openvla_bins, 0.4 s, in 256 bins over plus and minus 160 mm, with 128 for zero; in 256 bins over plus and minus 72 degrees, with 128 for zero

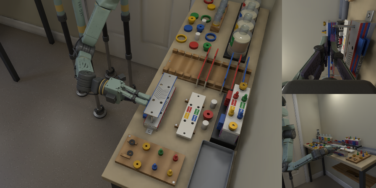R 12 26 993, 92 31 -25, 1 62 78, 4. Base. Camera 889, -1 -62 -78

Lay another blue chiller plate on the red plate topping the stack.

128 131 132 128 128 128 0 128 128 128
